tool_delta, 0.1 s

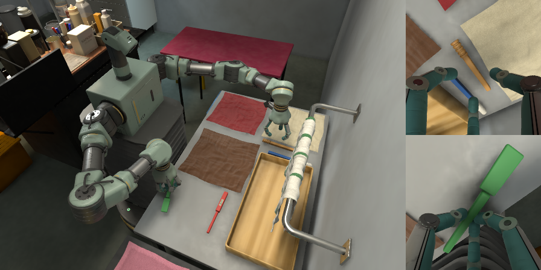R -185 941 588, 0 100 0, -99 0 12, 8, tips 0 -19 146, 6 6 145, -7 6 143. L 311 903 842, 8 100 -4, 49 -1 87, 57, tips 0 37 146, 31 -18 146, -32 -18 146. Base. Camera 1769, -3 73 68, 100 4 0

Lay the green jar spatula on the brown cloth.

R473475483500500507492t500515493i492485492m505490496 L500500500500500500501t500500500i500500500m500500500 B500500500
